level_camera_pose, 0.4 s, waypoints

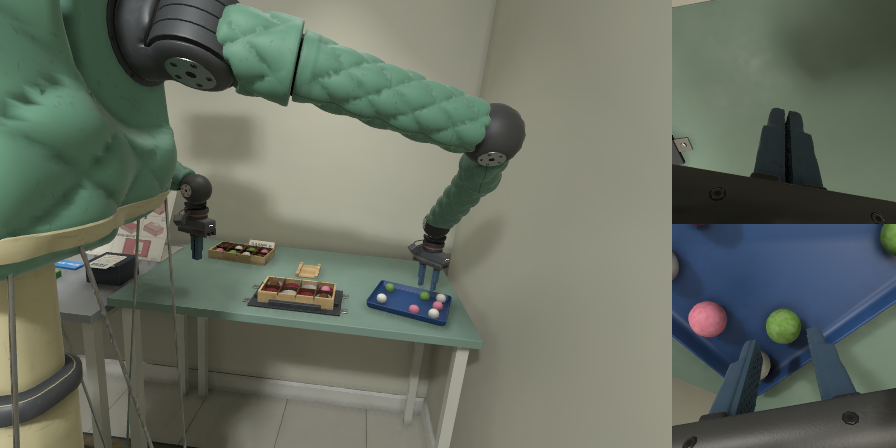R 349 480 1130, 0 100 -1, -65 0 76, 38. L -396 419 1065, 0 100 0, -90 0 44, 2. Base. Camera 541, 2 26 97, 100 -9 0
R587620532500600499435500576038 L401605516500600500410500544002 B500500500

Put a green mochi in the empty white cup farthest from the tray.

R587629532500600500435500576038 L401605516500600500410500544006
